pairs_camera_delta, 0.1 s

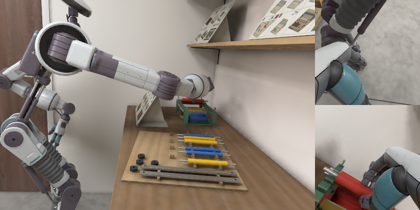R 257 -44 1712, -9 72 68, -4 -69 72, 17, tips 22 38 153, 34 76 154, 10 75 154. L -748 245 1661, -66 71 25, -37 -60 71, 119, tips 21 14 152, 30 -130 154, 6 -130 154. Base. Camera 1280, 6 -97 -23

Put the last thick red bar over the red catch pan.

R: position x=+0 y=+9 z=+3 rotation rx=+0.0 ry=+0.1 rz=-0.5 grip=-15 thumb thumb_x=+1 thumb_y=+17 thumb_z=-6 index index_x=-1 index_y=-8 index_z=-3 middle middle_x=-2 middle_y=-9 middle_z=-3 | L: position x=+0 y=+0 z=+0 index index_x=+0 index_y=+0 index_z=+0 middle middle_x=+0 middle_y=+0 middle_z=+0 | base forward=+0 left=+0 turn_left=+0.0
